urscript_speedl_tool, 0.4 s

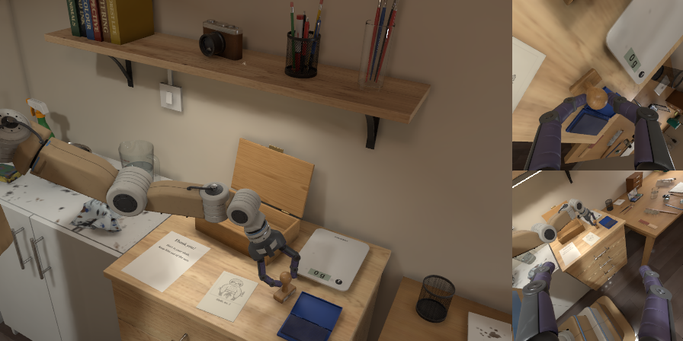R -410 518 500, 67 54 50, 37 35 -86, 126, tips 0 -74 146, 0 74 147. L 104 826 873, 47 88 -3, 85 -44 27, 25, tips 0 20 146, 0 -22 146. Camera 889, 2 51 86, 100 -3 0

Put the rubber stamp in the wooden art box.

speedl(in_tool([0.000, 0.000, 0.000, 0.00, 0.00, 0.00]), a=5) # right
rq_move(0) # right
set_thumb([0.000, 0.000, 0.000]) # right
set_index([0.000, 0.000, 0.000]) # right
speedl(in_tool([0.025, 0.044, -0.103, -0.01, 0.03, -0.07]), a=5) # left
rq_move(234) # left
set_thumb([0.000, 0.000, 0.000]) # left
set_index([0.000, 0.000, 0.000]) # left
